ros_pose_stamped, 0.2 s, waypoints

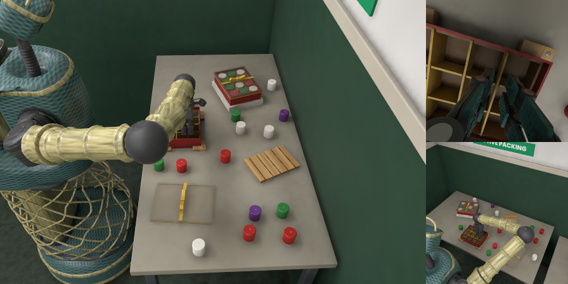R 578 55 62, 1 0 -100, 6 -100 0, 20. Base. Camera 698 -1057 1098, -1 71 -71, 100 2 1
pose: {position: {x: 0.5783, y: 0.0546, z: 0.0617}, orientation: {x: 0.999, y: 0.032, z: 0.003, w: 0.001}}
gripper: {position: 0.0200}
base: {forward: 0.0000, left: 0.0000, turn_left: 0.000}

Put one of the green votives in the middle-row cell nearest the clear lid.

pose: {position: {x: 0.5835, y: 0.0492, z: 0.1114}, orientation: {x: 1.000, y: 0.021, z: 0.003, w: 0.001}}
base: {forward: 0.0002, left: 0.0000, turn_left: 0.000}
